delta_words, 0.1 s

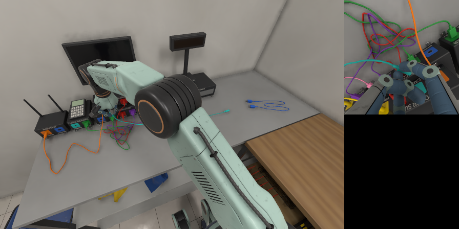R -301 485 458, -14 98 15, -69 -21 69, 16, tips 0 28 102, 10 -2 144, -10 -2 143. Base. Head -21 47. Camera 603, 0 73 68, 100 0 0

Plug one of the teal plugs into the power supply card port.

R down 2 away 17 tipaway 1 cw 15 tipleft 1 open 5t500500500i477497487m522498487
